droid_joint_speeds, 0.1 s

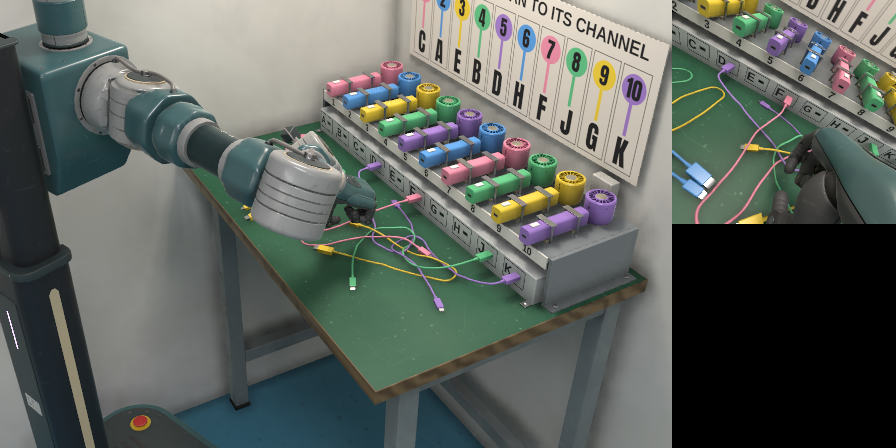R joints 77 98 -105 138 -148 50 -93, 376 -304 59, 6 19 -98, 94 -35 -1, 11, tips 17 29 106, 18 65 107, 7 44 74, -10 40 66, -21 39 59. Torso joints 661. Base. Camera -606 -1108 892, 64 54 -55, 64 -76 0

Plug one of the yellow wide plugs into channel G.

[-0.35, 0.16, 0.35, -0.29, 1.21, -0.90, -1.94, 0.88, 0.000, 0.000, 0.000, 0.000, 0.000, 0.000, 0.000, 0.000, 0.000, 0.000, 0.000, 0.000, 0.000, 0.000, 0.000, 0.000, 0.000, 0.000, 0.00]
